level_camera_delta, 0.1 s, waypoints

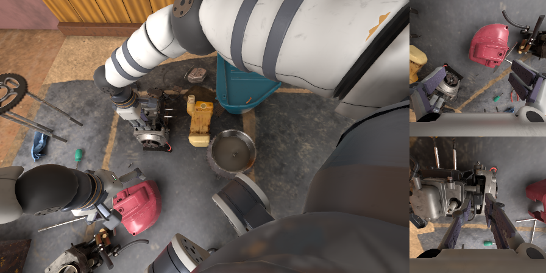R -231 545 271, 0 100 0, 6 0 -100, 29. L -227 473 13, 0 100 0, -72 0 -69, 120. Camera 726, 0 93 36, 100 0 0

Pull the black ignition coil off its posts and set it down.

R500506500500501501500 L500499500500500500500
